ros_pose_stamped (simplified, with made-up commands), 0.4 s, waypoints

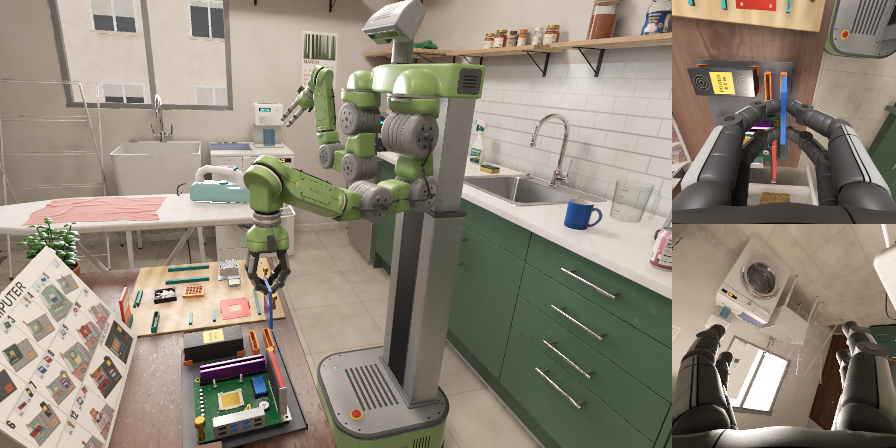R 219 -633 1229, 24 -75 -62, 74 56 -38, 126, tips 18 -74 147, 18 74 147, -18 74 147, -18 -74 147. L 475 339 929, 0 0 -100, -100 -8 0, 1, tips 18 8 146, 18 -9 146, -18 -9 146, -18 8 146. Base. Camera 573 1170 1381, -28 -90 -34, -96 28 4
right_pose: {position: {x: 0.2189, y: -0.6334, z: 1.2295}, orientation: {x: 0.328, y: 0.838, z: -0.338, w: 0.277}}
right_gripper: {position: 0.1261}
right_thumb: {thumb_x: 0.0184, thumb_y: -0.0739, thumb_z: 0.1466}
right_index: {index_x: 0.0184, index_y: 0.0741, index_z: 0.1470}
right_middle: {middle_x: -0.0184, middle_y: 0.0737, middle_z: 0.1467}
right_ring: {ring_x: -0.0184, ring_y: -0.0737, ring_z: 0.1467}
left_pose: {position: {x: 0.4747, y: 0.3391, z: 0.9286}, orientation: {x: -0.733, y: 0.680, z: -0.002, w: 0.001}}
left_gripper: {position: 0.0006}
left_thumb: {thumb_x: 0.0185, thumb_y: 0.0075, thumb_z: 0.1459}
left_index: {index_x: 0.0184, index_y: -0.0090, index_z: 0.1463}
left_middle: {middle_x: -0.0184, middle_y: -0.0089, middle_z: 0.1462}
left_ring: {ring_x: -0.0184, ring_y: 0.0077, ring_z: 0.1462}
base: {forward: 0.0000, left: 0.0000, turn_left: 0.000}

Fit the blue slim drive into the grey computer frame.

right_pose: {position: {x: 0.2218, y: -0.6317, z: 1.2298}, orientation: {x: 0.327, y: 0.838, z: -0.338, w: 0.276}}
right_thumb: {thumb_x: 0.0184, thumb_y: -0.0738, thumb_z: 0.1467}
right_index: {index_x: 0.0184, index_y: 0.0740, index_z: 0.1470}
right_middle: {middle_x: -0.0184, middle_y: 0.0736, middle_z: 0.1467}
right_ring: {ring_x: -0.0184, ring_y: -0.0736, ring_z: 0.1467}
left_pose: {position: {x: 0.4766, y: 0.3404, z: 0.9267}, orientation: {x: -0.732, y: 0.682, z: -0.001, w: 0.001}}
left_gripper: {position: 0.0002}
left_thumb: {thumb_x: 0.0185, thumb_y: -0.0125, thumb_z: 0.1349}
left_index: {index_x: 0.0184, index_y: 0.0219, index_z: 0.1273}
left_middle: {middle_x: -0.0184, middle_y: 0.0218, middle_z: 0.1273}
left_ring: {ring_x: -0.0184, ring_y: -0.0219, ring_z: 0.1275}
base: {forward: -0.0008, left: -0.0008, turn_left: 0.000}
